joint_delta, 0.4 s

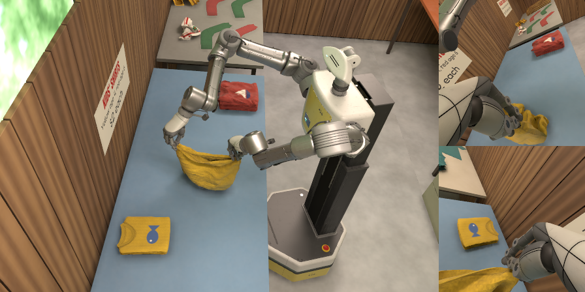R joints 101 46 -95 97 73 -49 59, 740 -31 321, 0 0 -100, 91 42 0, 0, tips 21 62 128, 29 62 137, 5 46 130, -11 52 132. L joints 133 59 -147 129 14 8 88, 490 80 315, 0 -1 -100, -29 96 -1, 0, tips 19 -50 133, 28 -56 136, 5 -40 129, -11 -51 131. Torso joints 743. Base. Camera 877 1109 1590, -19 -64 -74, -97 23 4

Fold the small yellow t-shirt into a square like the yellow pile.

R517531509487571510403500t502525482i491471486m500498499r500501500 L551458514493535506544500t506461475i489530484m500503498r500500500 B500500500
